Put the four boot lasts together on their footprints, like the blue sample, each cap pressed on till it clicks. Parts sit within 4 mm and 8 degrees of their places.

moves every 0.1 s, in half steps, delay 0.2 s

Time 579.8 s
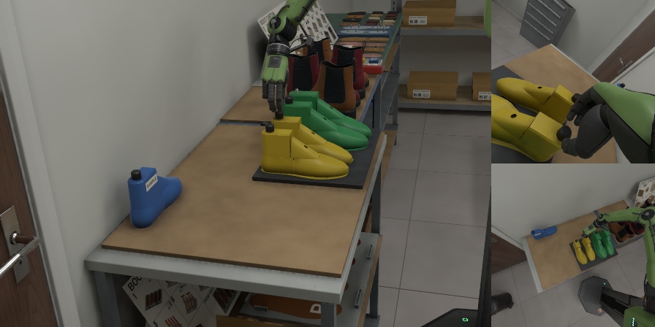C524 R511640664498600500470499405029t515524624i524569625m506569625r490540566e565540696

hold
hold
hold
Rt500503500i500497500m500496500
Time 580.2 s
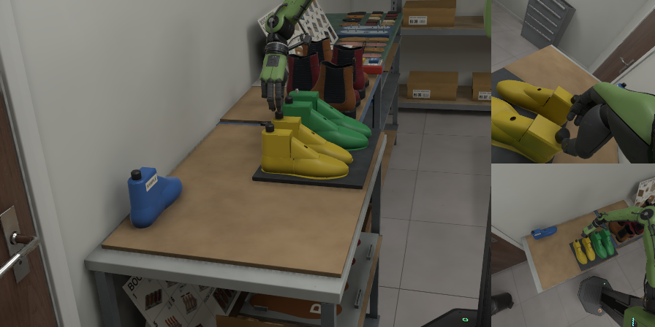C524 R511639663500600500470500405029t515524624i524569625m506569625r490540566e564539696

Rt500511500i500489500m500488500
Ri500489500m500489500
R500498500t500508500i500495500m500495500
Rt500502500i500497500m500498500
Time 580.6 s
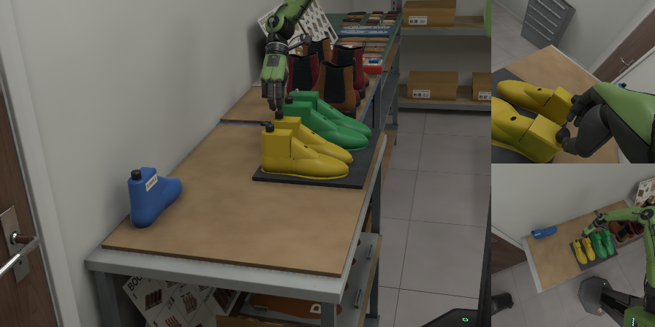C524 R511639663500600500470500405016t515531624i524562625m506561625r490540566e564539696

Rt500498500i500499500
Rt501506498i499495499m500495498r500500499
Rt500502500i500499500m500499500r499500500
Rt501506499i499497499m500497499r500500499
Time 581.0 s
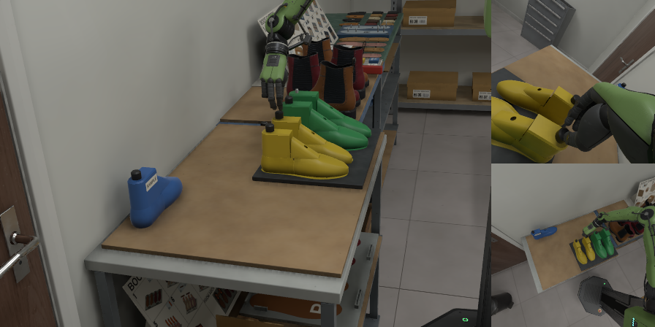C524 R511639664500600500470500405008t515534624i524558625m506558625r490540566e564539696

Rt501513495i499493497m499494497r500500497
Rt499498501i500501501m500502501r500500501
hold
Rr500500502
